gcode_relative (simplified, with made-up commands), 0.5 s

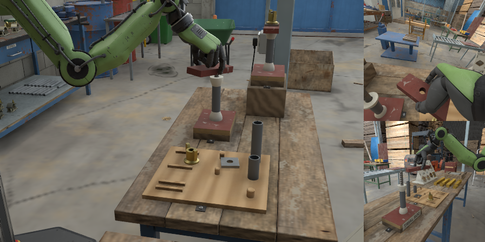R 601 -260 248, 21 27 -94, 65 -75 -7, 32, tips 15 15 124, 15 80 125, 6 45 63, -10 43 56. Base. Camera 194 -1274 530, 28 88 -38, 95 -31 -1

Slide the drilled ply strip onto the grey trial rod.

G91 G1 X50.8 Y84.5 Z31.5 A0.3 B-0.1 C16.2 S16.9
